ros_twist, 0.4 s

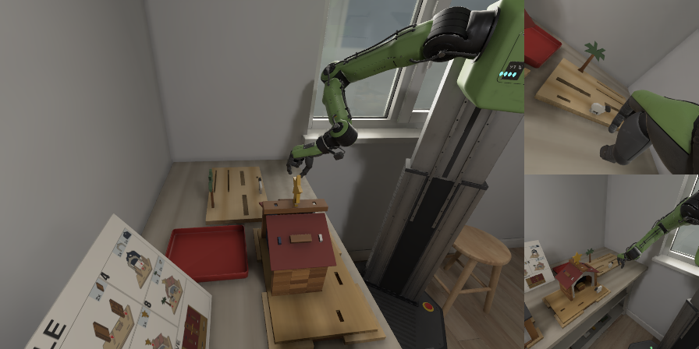R 223 -494 113, -10 -20 -97, 27 -95 17, 14, tips 15 26 125, 15 67 126, 7 44 74, -10 40 66. Base. Camera 953 -248 536, -77 -41 -50, -49 87 4

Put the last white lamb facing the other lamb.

twist: {linear: {x: 0.062, y: -0.142, z: -0.051}, angular: {x: 0.13, y: -0.19, z: 0.38}}
gripper: {position: 0.014}
thumb: {thumb_x: 0.000, thumb_y: 0.000, thumb_z: 0.000}
index: {index_x: 0.000, index_y: 0.000, index_z: 0.000}
middle: {middle_x: 0.000, middle_y: 0.000, middle_z: 0.000}
ring: {ring_x: 0.000, ring_y: 0.000, ring_z: 0.000}
cmd_vel: {linear: {x: 0.000, y: 0.000}, angular: {z: 0.000}}
